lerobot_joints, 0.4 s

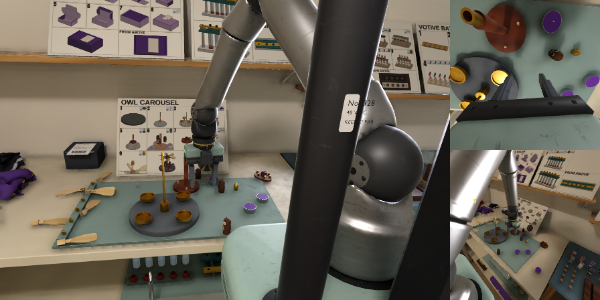R joints -22 41 5 109 -6 30 22, 483 215 876, 0 0 -100, 15 -99 0, 58. Torso joints 580. Camera -304 291 1295, 92 -17 -36, -16 -99 4
{"j1.pos": -21.8, "j2.pos": 41.3, "j3.pos": 5.0, "j4.pos": 108.6, "j5.pos": -6.1, "j6.pos": 30.3, "j7.pos": 22.1, "grip.pos": 53, "t1.pos": 580.1}

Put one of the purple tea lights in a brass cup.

{"j1.pos": -14.7, "j2.pos": 47.7, "j3.pos": 5.5, "j4.pos": 94.4, "j5.pos": -6.9, "j6.pos": 37.9, "j7.pos": 14.2, "grip.pos": 53, "t1.pos": 580.1}
